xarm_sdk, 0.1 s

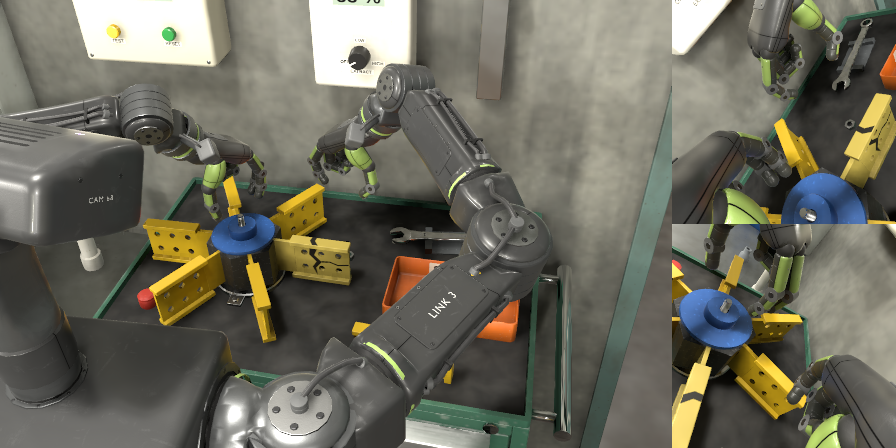R 590 -153 1105, 1 0 -100, 40 92 0, 40, tips 15 9 116, 15 84 117, 7 44 74, -10 40 66, -21 39 59. L 524 6 1115, 1 0 -100, -83 56 -1, 62, tips 15 -8 124, 24 -85 125, 6 -85 125, -10 -40 66, -22 -39 59. Base. Camera -324 -349 1762, 77 18 -62, 18 -98 -6
right.set_servo_cartesian([589.6, -152.6, 1105.2, 179.8, 0.4, 156.5])
right.set_gripper_position(351)
right.move_thumb(15.0, 9.5, 115.5)
right.move_index(14.7, 84.3, 116.8)
right.move_middle(6.6, 43.9, 74.4)
right.move_ring(-10.1, 40.1, 66.1)
right.move_little(-21.5, 39.1, 59.4)
left.set_servo_cartesian([524.4, 6.1, 1115.3, -179.6, 0.4, -123.7])
left.set_gripper_position(548)
left.move_thumb(15.0, -8.4, 124.1)
left.move_index(23.8, -85.5, 124.8)
left.move_middle(5.9, -85.2, 124.9)
left.move_ring(-9.8, -39.9, 66.0)
left.move_little(-21.7, -39.4, 59.2)
base.move(0.0, 0.0, 0.0)

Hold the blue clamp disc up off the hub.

right.set_servo_cartesian([589.7, -152.7, 1105.3, 179.9, 0.4, 156.5])
right.set_gripper_position(522)
right.move_thumb(18.0, -2.5, 123.5)
right.move_index(18.7, 98.3, 124.8)
right.move_middle(4.6, 57.8, 109.4)
right.move_ring(-10.1, 40.2, 65.5)
right.move_little(-20.8, 38.8, 59.7)
left.set_servo_cartesian([524.4, 6.0, 1115.3, -179.6, 0.4, -123.8])
left.set_gripper_position(551)
left.move_thumb(15.1, -8.2, 124.1)
left.move_index(23.7, -85.7, 124.8)
left.move_middle(5.9, -85.4, 125.0)
left.move_ring(-9.9, -39.8, 66.0)
left.move_little(-21.7, -39.6, 59.1)
